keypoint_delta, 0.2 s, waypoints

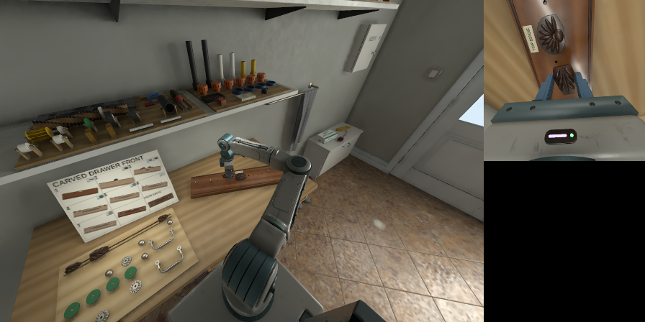R -75 679 647, 0 100 0, 17 0 -99, 40. Base. Camera 764, 0 67 75, 100 0 0

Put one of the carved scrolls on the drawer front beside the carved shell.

R520505515507500488493500512 B500500501
